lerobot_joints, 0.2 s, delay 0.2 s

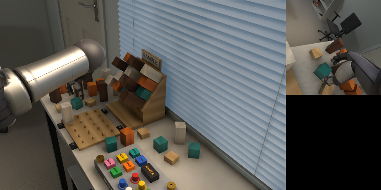R joints 96 -14 56 68 -33 -33 -57, 395 264 783, 0 0 -100, -27 96 0, 49, tips 12 8 105, 20 70 106, 5 70 106, -9 34 55. Torso joints 706. Base. Camera 73 -740 1390, 47 71 -51, 83 -55 0
{"j1.pos": 96.4, "j2.pos": -13.8, "j3.pos": 56.5, "j4.pos": 67.8, "j5.pos": -33.4, "j6.pos": -33.1, "j7.pos": -56.7, "grip.pos": 61, "thumb_x.pos": 12.4, "thumb_y.pos": 8.3, "thumb_z.pos": 104.5, "index_x.pos": 19.6, "index_y.pos": 70.1, "index_z.pos": 105.6, "middle_x.pos": 5.5, "middle_y.pos": 69.9, "middle_z.pos": 105.7, "ring_x.pos": -8.6, "ring_y.pos": 33.6, "ring_z.pos": 55.4, "t1.pos": 706.1, "forward.pos": 0.0, "left.pos": 0.0, "turn_left.pos": 0.0}

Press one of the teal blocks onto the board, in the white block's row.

{"j1.pos": 95.0, "j2.pos": -14.3, "j3.pos": 55.6, "j4.pos": 66.8, "j5.pos": -33.6, "j6.pos": -32.1, "j7.pos": -56.7, "grip.pos": 61, "thumb_x.pos": 12.4, "thumb_y.pos": 8.1, "thumb_z.pos": 104.5, "index_x.pos": 19.6, "index_y.pos": 70.3, "index_z.pos": 105.7, "middle_x.pos": 5.5, "middle_y.pos": 70.1, "middle_z.pos": 105.7, "ring_x.pos": -8.6, "ring_y.pos": 33.6, "ring_z.pos": 55.5, "t1.pos": 706.1, "forward.pos": 0.0, "left.pos": 0.1, "turn_left.pos": 0.0}
